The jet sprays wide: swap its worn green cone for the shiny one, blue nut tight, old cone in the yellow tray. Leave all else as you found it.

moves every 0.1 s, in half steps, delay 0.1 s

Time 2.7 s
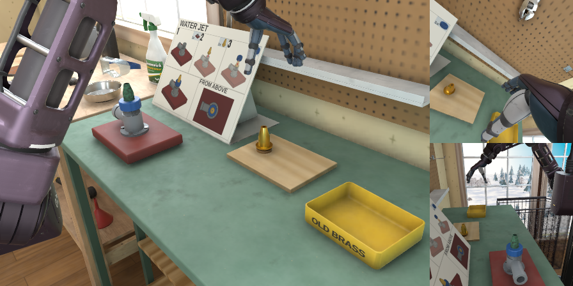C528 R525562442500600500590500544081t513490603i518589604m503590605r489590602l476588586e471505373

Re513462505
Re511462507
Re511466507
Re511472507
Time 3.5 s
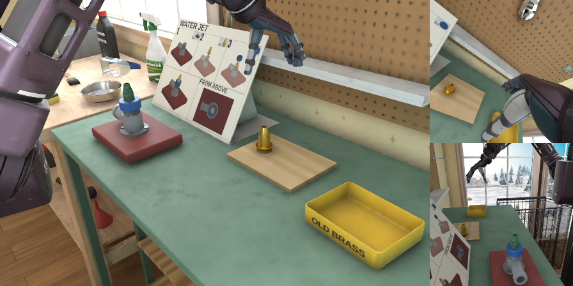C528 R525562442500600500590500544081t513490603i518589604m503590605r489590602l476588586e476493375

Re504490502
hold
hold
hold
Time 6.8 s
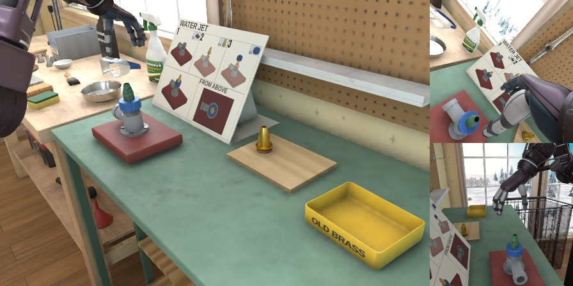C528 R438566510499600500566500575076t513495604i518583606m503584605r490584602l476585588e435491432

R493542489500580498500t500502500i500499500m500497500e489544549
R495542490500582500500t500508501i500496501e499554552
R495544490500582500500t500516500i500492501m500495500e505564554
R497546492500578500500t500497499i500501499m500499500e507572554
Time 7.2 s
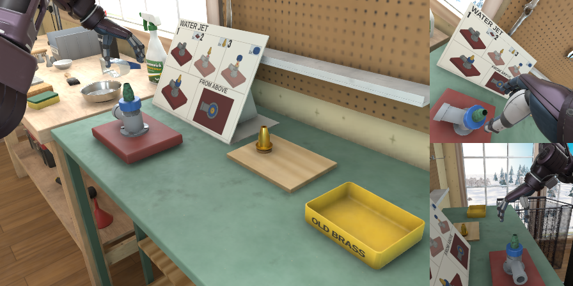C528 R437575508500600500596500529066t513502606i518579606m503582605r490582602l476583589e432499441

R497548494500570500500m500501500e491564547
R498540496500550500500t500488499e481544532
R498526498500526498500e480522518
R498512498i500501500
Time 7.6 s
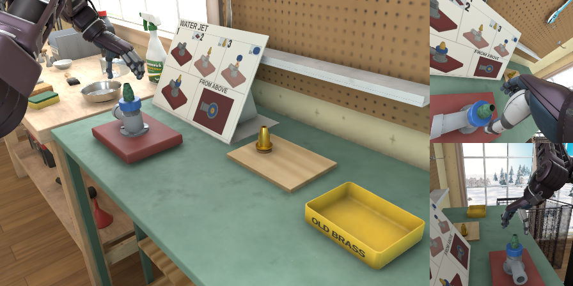C528 R437583507500600500599500488071t513498605i518581605m503581605r490582602l476583589e431511450

R500504498500502500500
hold
hold
R498498498
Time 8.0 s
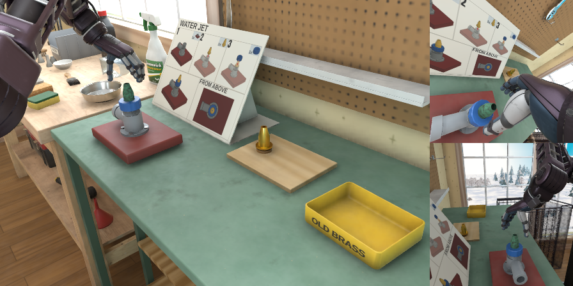C528 R437584507500600500599500486072t513497605i518582605m503582605r490582602l476583589e430512451

R496504498t500503500i500497500m500499500r500497500l501497501
R496514498t500516501i500490501m500495500
R496534498t500505501i500496501m500498500l500498501e511524511
R498554498t501518500i500490501m500493500e520540516
R498564500t500494499i500503499m500501500e520548518
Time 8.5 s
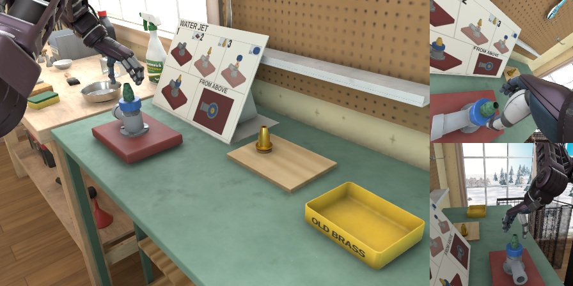C528 R436587507500600500599500486058t513506606i518575606m503578605r490579602l477580590e431514452

R500562500i500504499m500501500e516546517
R498550498t500495499i500499499m500495500r500489500l500492502e513538513
R498536498t500506499i500496500m500491500l500490502e509528509
R498520498i500495500m500495500r500495500e505516506
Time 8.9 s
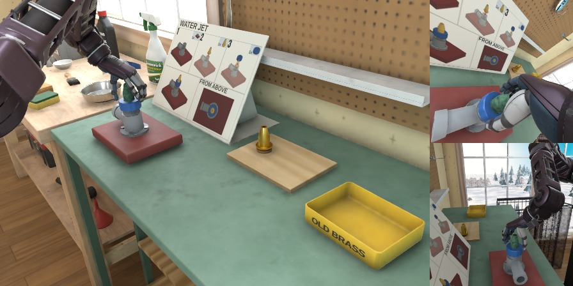C528 R437599507500600500599500486061t513503605i518576605m503577605r490577602l477578591e434523455

R498508498t500498500i500499500m500500499r500497500e504508502
Rt501513500i500491500m500496500e504504500
Rt502529496i499483499m500491499
Rt503541489i499478497m500489498
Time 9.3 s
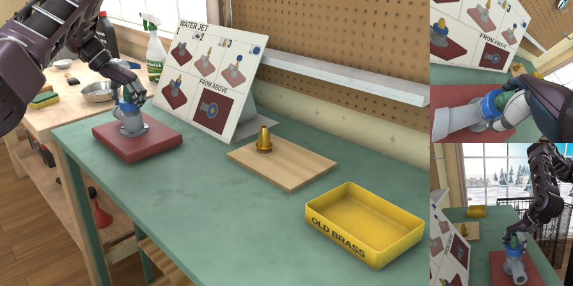C528 R437602507500600500599500486055t513505605i518573605m503573605r490569602l476570592e435525455

R498502498500494500500t503539490
R500502498500464500500t502540488i499476496m501486498r500497500l500497500e531494489
R500502498500428500500t502538489e570498477
R502502500500396500500t501534491i500478497m501487498e593494463
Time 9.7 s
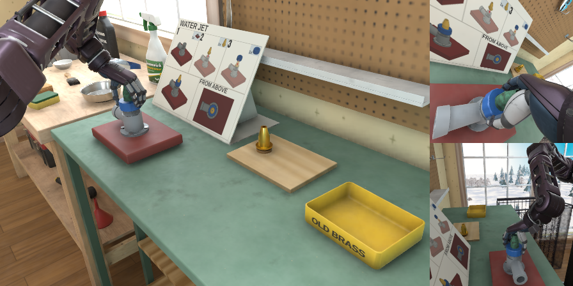C528 R436602507500600500600500494051t514509605i517573605m503573605r490568602l476569592e437524455

R500502500500376500500t500529494i500481498m501488498r500496499e604496452
R498502498500368502500t500523496i500485499m501492499r500497499e625526440
R498502498500366502500t500518498i499488500m501493500e628544431
R500502500500368502500t500514499i499490500m501494500r500499500
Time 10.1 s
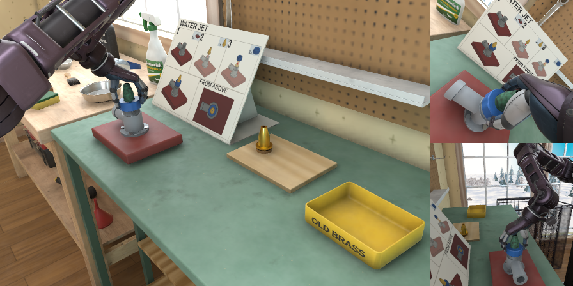C528 R436602507500600500577500564052t513508605i518572605m503572605r489566602l476567592e456525446

R498502498500370500500
R498502498500386500500t500521497i500487499m500493499e546504455
R498502498500400500500t501533493i500481497m500489498r500497500
R498502498500414500500t502540489i499476496m501487498r501496500
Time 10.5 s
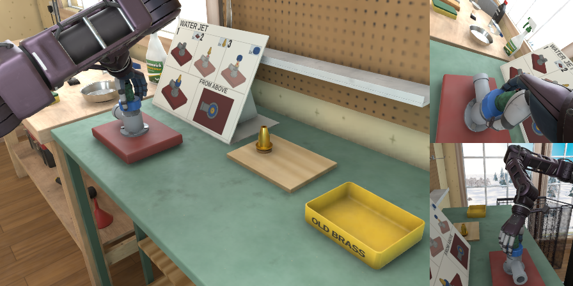C528 R437602507500600499504501600053t513507605i518572605m503572605r489566602l476567592e472529434

R498502500500424500500e517524490
R498502500500426502500t502538489m501486497r501496499l501499500
R498502500500422502500t502535491i500479497m501487498
R498502500500412500500t501529494i500483498m500490498r500497500
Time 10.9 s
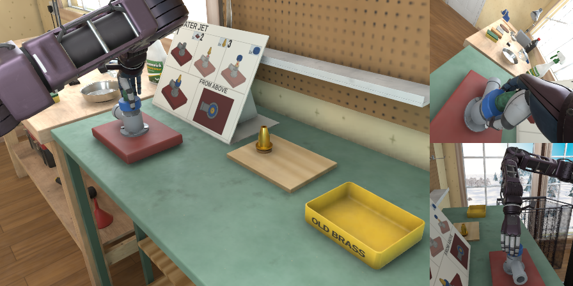C528 R437602507501600500452501588052t513507605i517572605m503571605r490565602l477567592e476533432

R498502500500398500500t500523497i500486499m501492499r500498500
R496502498500388500500t498518498i499488499m500493499r500499500e460562548
R496502498500388502500t498515499i499490500m501494500
R496502498500408502500t499509500i499494500m500496500e436516561
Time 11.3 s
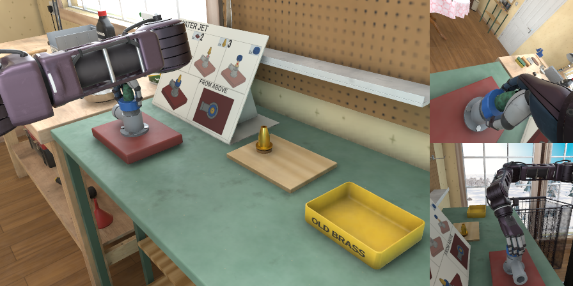C528 R437602507501600500409501542052t513507605i518572605m503572605r489565602l477566592e474549436

R498502498500446500500t500502500i500499500m500499500r500499500
R498500500500488498500t501500500i501502500m500502500r500502500l500502500
R498502498498534498500t501498500i501504500m500504500r500504500l500504500
R500502498500570498500t500492499i500508500m500508500r500512500l500510499
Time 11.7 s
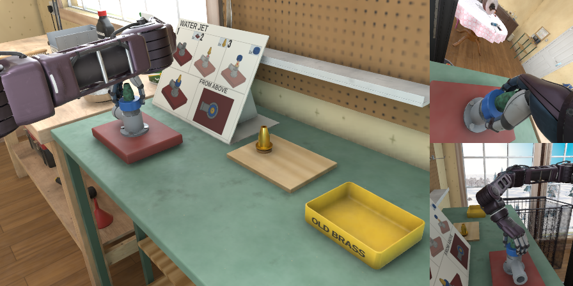C528 R436602507500600500400500503055t513504605i518573605m503572605r489565602l477566592e466551444

R500498498500600500500t500493500m500507500r500512500l500509499e562460436
R498496498502612500500t499497500i499501500m500502500
R496496498502608502500t499502500l500503499
R494496499502596502500l500502499e494402484
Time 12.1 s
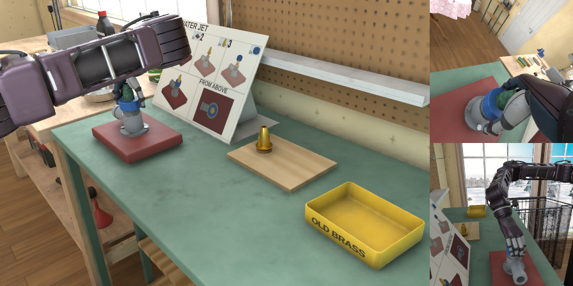C528 R437602507501600499418502557069t513498604i518580605m503579605r489577602l477577591e476544434

R494496501502578502500
R496498498502566502500t500501500
R498500496500560500500e453430517
R498498496498560500500e479474508
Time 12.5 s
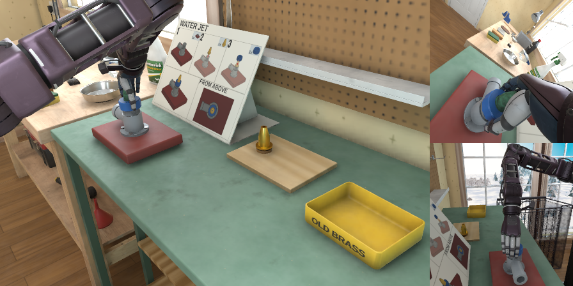C528 R436602507501600500461500592065t513501604i518578605m503578605r489578602l477579590e471526434

R498498500500560500500l500499500e506516501
R500498502502574500500
R500498502502598500500l500499501
R496498502502618500500
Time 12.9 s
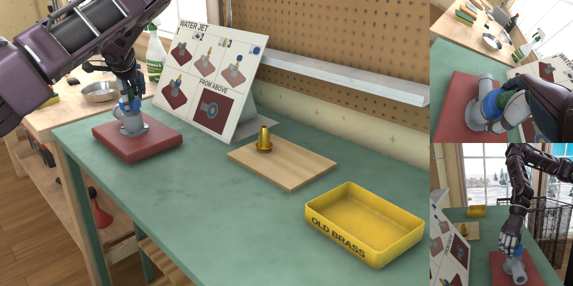C528 R437602507500600499502501600064t513501604i518578605m503578605r489578602l477578590e469524435

R494498503502630500500
R494500501500632500500l500501500e420510564
R496500498498632498500e394490563
R496500496498622498500e391492557
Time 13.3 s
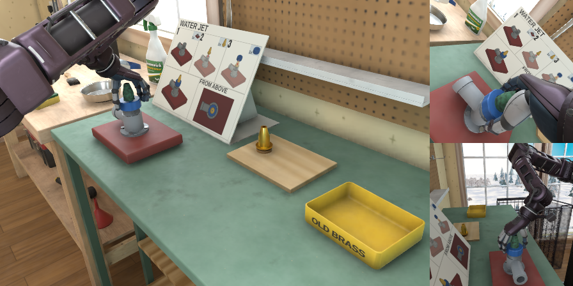C528 R437602507499600501574500567064t513501604i518578605m503578605r489578602l477578591e459527445

R496498498500604498500e404494542
R496498498500580500500t500506500i500495500m500495500r500495500l500495501e419496530
R498498498500556500500e434494521
R498498498500534500500t500506500i500495500m500495500r500495500l500495501
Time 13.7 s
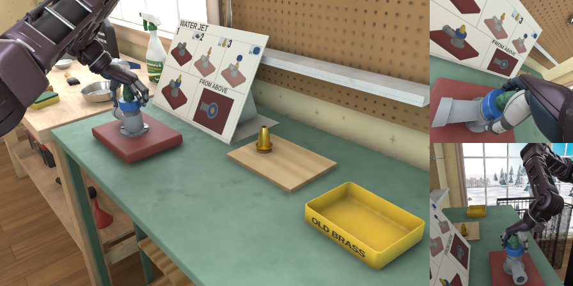C528 R437602507500600500600500502062t513502604i518576605m503577605r489577602l477577591e441525454

R498498498500516500500t500501500i501500500m500495500r500495500l499498499e478498506
Rt500501500i500499500m500499500r500495500l499499499
Rt501516499i499492500m500496499
Rt502532495i499484499m500492499
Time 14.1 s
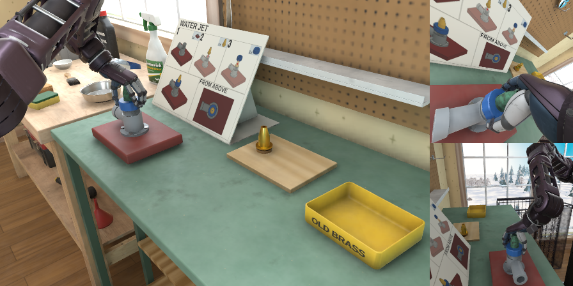C528 R437602507500600500599500486056t512505604i518574605m503573605r489570602l477569592e435525455

Rt504542489i499478497m500488498
Rt503540489i499478497
R500498496t503540487i499476496m501486497r500497500l500498500
Rt503538489i499477497
R500498496t502533492i499480498m501487498r500498500
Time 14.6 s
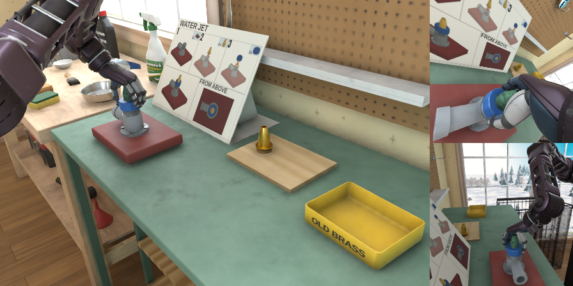C528 R436602507500600500599500487051t513509605i518573605m503573605r489567602l477568592e435525455

Rt501527495i499483499m501490499
Rt501521496i499487499m501492499
Rt500516498i499490499m501494499
R500498496500494498500t500512499i499491500
R500498496500464498500t500515498i499490499m500493499e533496489
R500498496500428500500t500523497i499487499m500492499e572500477
R500498498500396500500t500532493i499482498m500490498e593494463
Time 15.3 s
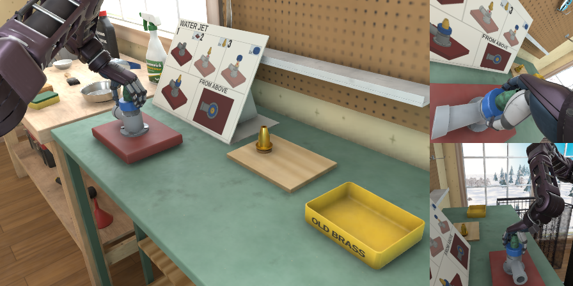C528 R436602507501600500600499494053t514507604i518573605m503573605r489566602l477568592e437524455

R500498498500378500500t500534492i499480498m501489498
R498498498500370500500e613510441
R498496498500370502500t500533493i499481498
R500496498500368502500t501530493i499481498r500496499
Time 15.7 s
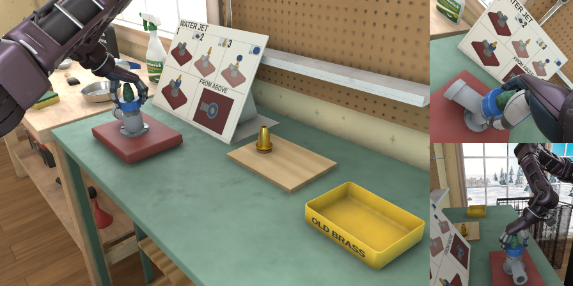C528 R436602507501600499577500564052t513509604i519573605m503573605r489566602l477568592e455523446

R498498498502370500500t501528495i499483499m500489499
R498498498502384500500t500525496i499485499m500490499r500497500e561522450
R496498496500400502500t500521497i499487499m500491499r500499500
R496498498500412502500t500520497m501491499
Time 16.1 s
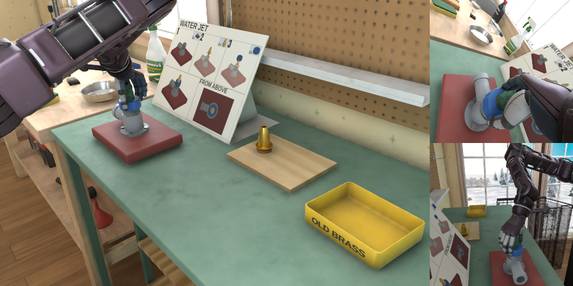C528 R437602507501600499504501600052t513509605i519573605m503573605r489565602l477568592e471527435

R496498498502420500500i499486499r501499500
R496496500502424500500t500522497i499485499
R498496500500422502500t501526496i499484499m501490499r501498500
R498498500500412500500t502529494i499483498m501489498
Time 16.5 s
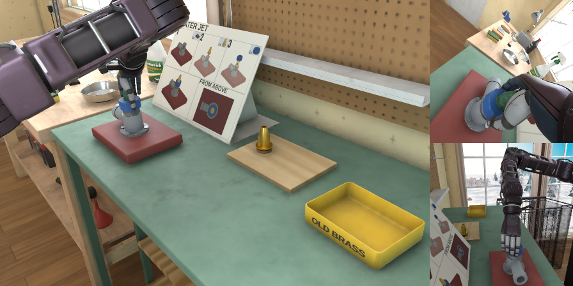C528 R437602507501600500451501587052t512508605i518573605m503573605r489566602l477568592e476534432

R498498498500396500500t502531493i499482498e483574530
R496498498502388500500t502531493i499481498m500488498
R496498498500390502500
R494496499500412502500t501518498i499490500m500494500r500499500e437516558
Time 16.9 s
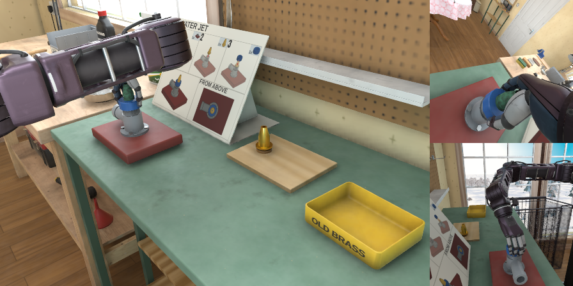C528 R437602507501600500408501540052t512508605i518573605m503573605r489566602l477568592e474549436

R494496499500450500500t500502500i500499500m501500500r500499500
R494496497502494498500t500499500i500502500m501502500r500502500l500502500
R496498496500538498500t500497500i500505500m500505500r500505500l500505500
R500500498500574496500t500494500i500507500m500507500r500512500l500508499
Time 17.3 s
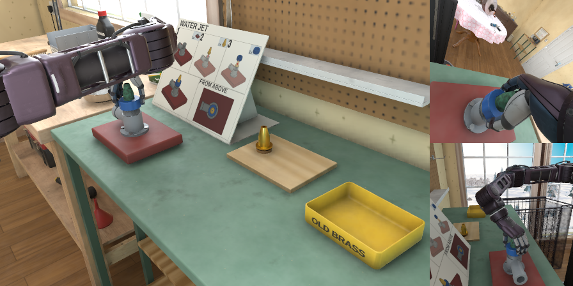C528 R436602507499600500400499504056t512505605i518573605m503573605r489565602l477568592e467551444

R500500500500602498500i500503500m500503500r500511500l500507499e558458438
R498498500502612500500t501497500l501504499
R496498498502608500500t500501500
R496498498502592500500i499500500l500502499e489398487
